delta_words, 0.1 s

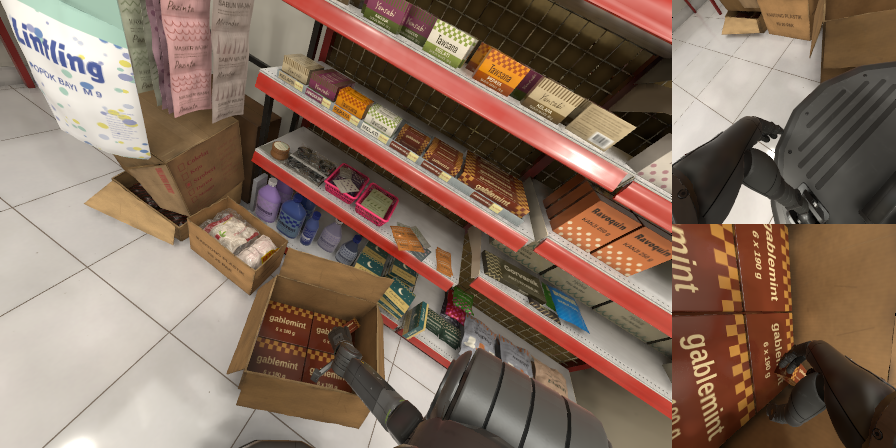R 353 900 267, 57 82 3, -38 23 90, 56, tips 15 11 124, 24 82 125, 6 81 125, -10 40 66, -21 39 59. L -60 744 -223, 34 93 -16, 44 -31 -85, 96, tips 15 12 123, 21 -106 124, 4 -106 125, -13 -107 122, -28 -104 102. Base. Head -48 29. Camera 1048, 25 70 67, 94 -34 0

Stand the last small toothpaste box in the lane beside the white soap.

R right 1 up 17 away 3 tipleft 1 open 1t500500500i500500500m501501500r500500500l500500500 L right 0 tipaway 0 B500500500
